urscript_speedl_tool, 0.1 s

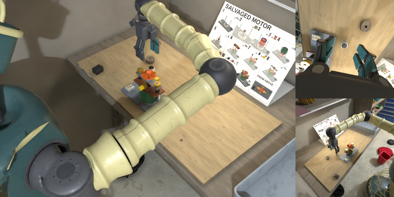R -29 921 1232, 0 100 -1, 79 1 62, 67. Base. Camera 1068, -2 70 71, 100 3 0

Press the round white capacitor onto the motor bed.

speedl(in_tool([0.006, 0.005, 0.103, 0.00, 0.00, 0.00]), a=5)
rq_move(102)
set_base([0.000, 0.000, 0.00])
